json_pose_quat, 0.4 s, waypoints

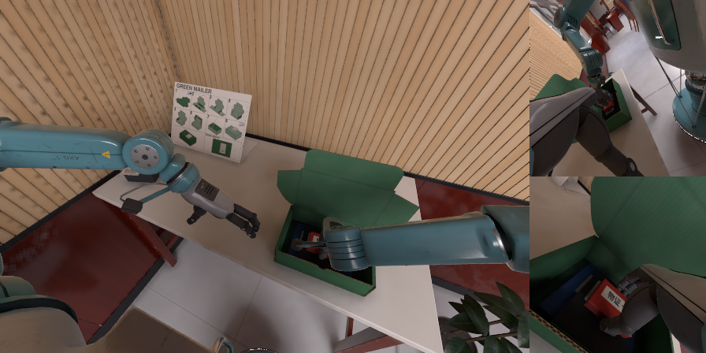R 456 -31 834, 0 0 -100, 100 0 0, 50, tips 15 13 125, 21 77 125, 4 77 125. L 331 210 967, 0 0 -100, -18 98 0, 96, tips 15 29 113, 21 -122 114, 4 -123 115. Base. Head 22 44. Camera 146 30 1362, 67 27 -69, 37 -93 0
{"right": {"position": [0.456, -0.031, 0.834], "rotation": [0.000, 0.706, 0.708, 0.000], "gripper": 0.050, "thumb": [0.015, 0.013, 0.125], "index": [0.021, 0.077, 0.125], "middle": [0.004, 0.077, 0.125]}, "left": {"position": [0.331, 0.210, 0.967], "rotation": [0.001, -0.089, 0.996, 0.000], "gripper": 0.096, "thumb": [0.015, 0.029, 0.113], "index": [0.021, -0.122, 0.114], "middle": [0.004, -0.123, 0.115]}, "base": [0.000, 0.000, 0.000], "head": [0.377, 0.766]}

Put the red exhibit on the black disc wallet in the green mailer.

{"right": {"position": [0.456, -0.031, 0.821], "rotation": [0.000, 0.706, 0.708, 0.001], "gripper": 0.035, "thumb": [0.016, 0.034, 0.121], "index": [0.020, 0.064, 0.123], "middle": [0.004, 0.070, 0.124]}, "left": {"middle": [0.004, -0.124, 0.114]}, "head": [0.375, 0.766]}
